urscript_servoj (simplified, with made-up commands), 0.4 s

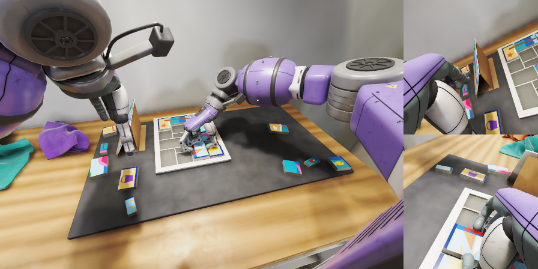R joints -56 129 75 74 139 -70 -59, 519 -211 27, -35 12 -93, 27 96 2, 24, tips 16 20 107, 17 73 108, 6 44 65, -10 42 58. L joints 121 14 -64 113 57 -115 82, 484 -31 206, 0 0 -100, -100 0 0, 96, tips 15 12 123, 21 -106 124, 4 -106 125, -13 -107 122. Torso joints 314. Base. Head -28 40. Camera 191 -41 404, 67 -37 -64, -48 -88 0
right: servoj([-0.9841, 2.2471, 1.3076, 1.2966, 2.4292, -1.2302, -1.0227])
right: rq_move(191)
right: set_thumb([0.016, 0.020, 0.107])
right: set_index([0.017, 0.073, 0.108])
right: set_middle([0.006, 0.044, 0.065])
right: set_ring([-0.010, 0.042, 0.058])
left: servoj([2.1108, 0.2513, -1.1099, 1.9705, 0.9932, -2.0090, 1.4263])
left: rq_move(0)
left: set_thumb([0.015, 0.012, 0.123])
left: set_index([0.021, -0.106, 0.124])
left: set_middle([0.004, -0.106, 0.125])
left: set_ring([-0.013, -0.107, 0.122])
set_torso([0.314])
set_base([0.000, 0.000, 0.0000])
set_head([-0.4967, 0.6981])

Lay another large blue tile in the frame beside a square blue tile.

right: rq_move(184)
right: set_thumb([0.016, 0.018, 0.107])
right: set_index([0.017, 0.075, 0.108])
set_base([0.000, 0.000, 0.0001])
